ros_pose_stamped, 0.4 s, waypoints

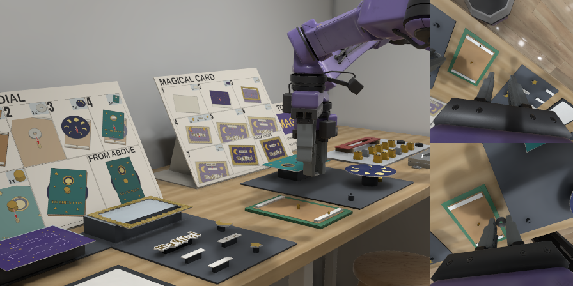R 456 96 76, -1 -1 -100, -43 -90 1, 22. L 419 282 153, 0 0 -100, -17 98 0, 32. Camera 62 1436 411, 42 -88 -20, -90 -43 0
right_pose: {position: {x: 0.4556, y: 0.0957, z: 0.0762}, orientation: {x: 0.975, y: -0.221, z: -0.003, w: 0.004}}
right_gripper: {position: 0.0225}
left_pose: {position: {x: 0.4189, y: 0.2816, z: 0.1529}, orientation: {x: -0.087, y: 0.996, z: -0.001, w: 0.002}}
left_gripper: {position: 0.0319}

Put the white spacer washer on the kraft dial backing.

right_pose: {position: {x: 0.4640, y: 0.1750, z: 0.0502}, orientation: {x: 0.986, y: -0.166, z: 0.001, w: -0.003}}
right_gripper: {position: 0.0125}
left_pose: {position: {x: 0.4018, y: 0.2890, z: 0.1124}, orientation: {x: -0.107, y: 0.994, z: 0.000, w: 0.002}}
